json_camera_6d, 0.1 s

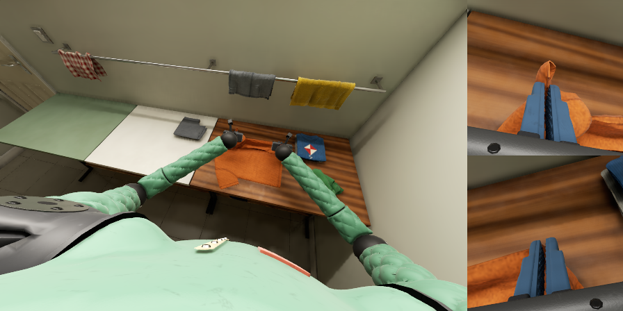R 299 -77 1001, 19 -31 93, 97 19 -13, 5. L 14 -142 985, 19 -31 93, 97 19 -13, 4. Base. Camera 826, 0 -59 -81
{"right": {"position": [0.299, -0.077, 1.001], "rotation": [0.135, -0.934, -0.332, 0.973, 0.188, -0.134], "gripper": 0.005}, "left": {"position": [0.014, -0.142, 0.985], "rotation": [0.134, -0.931, -0.338, 0.973, 0.189, -0.133], "gripper": 0.004}, "base": [0.000, 0.000, 0.000]}

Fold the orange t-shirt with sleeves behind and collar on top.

{"right": {"position": [0.298, -0.073, 1.001], "rotation": [0.135, -0.934, -0.332, 0.973, 0.188, -0.134], "gripper": 0.006}, "left": {"position": [0.013, -0.132, 0.990], "rotation": [0.134, -0.932, -0.338, 0.973, 0.188, -0.133], "gripper": 0.006}, "base": [0.000, 0.000, 0.000]}
